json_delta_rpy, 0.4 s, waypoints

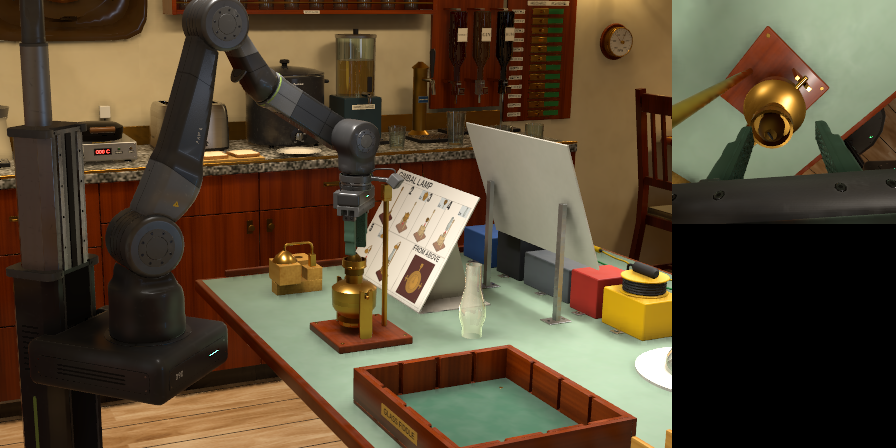R 363 327 1010, 0 1 -100, 5 -100 -1, 62. Base. Camera 1082 -1540 1514, -37 90 -22, 92 38 1

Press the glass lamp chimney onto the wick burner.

{"arm": {"position": {"x": 66.3, "y": -23.7, "z": 51.8}, "rotation": {"roll": -0.2, "pitch": -0.1, "yaw": 2.2}}}
